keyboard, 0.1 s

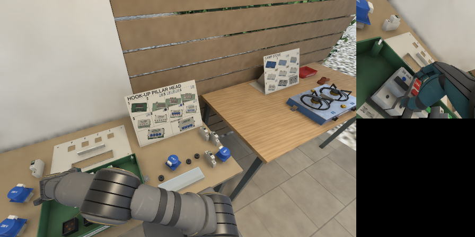R -432 656 271, 1 100 -1, -42 1 91, 39, tips 13 9 104, 18 61 105, 3 61 105. Base. Camera 732, 0 70 71, 100 0 0

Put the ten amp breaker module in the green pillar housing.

> f3 x15
